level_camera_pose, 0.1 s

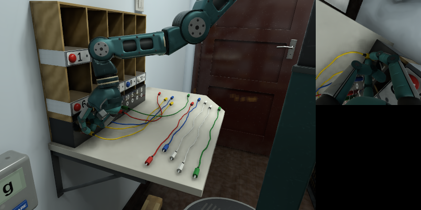R -189 306 580, -42 90 8, -83 -42 37, 19, tips 0 29 106, 11 6 150, -10 6 150. Base. Camera 353, 1 35 94, 100 -4 0
R453576395458590508417458537019t500500500i500500500m500500500 B500500500

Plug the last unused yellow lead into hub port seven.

R455577394458590508417458537018t500500501i480489486m520489486
